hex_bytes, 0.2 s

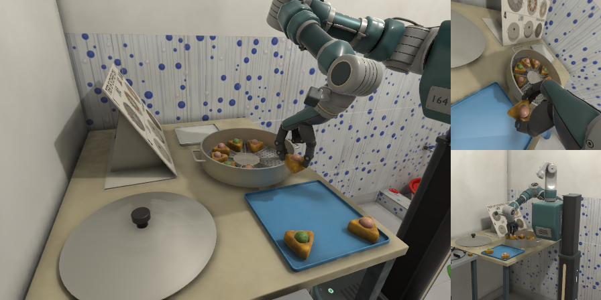R 175 279 526, 6 100 -8, -63 10 77, 43, tips 15 16 125, 24 75 125, 6 74 125, -9 41 61, -21 41 55. Base. Camera 1194, 1 45 89, 100 -3 0

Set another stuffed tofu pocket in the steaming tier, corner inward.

734A367E381280C815B4D800800800800800800800800800800800800800800800800800800
